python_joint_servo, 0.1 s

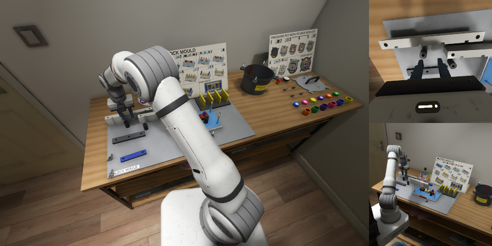R joints -39 42 82 0 57 27, 548 388 95, -1 -1 -100, 21 -98 1, 36. Torso joints 452. Base. Camera 0 143 678, 63 -6 -77, -10 -99 0
arm.servo_j([-0.673, 0.737, 1.424, -0.003, 0.990, 0.464])
arm.gripper.move(0.036)
torso.move(0.452)
base.move(0.000, 0.000, 0.000)

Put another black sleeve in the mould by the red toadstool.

arm.servo_j([-0.695, 0.790, 1.375, 0.001, 0.980, 0.484])
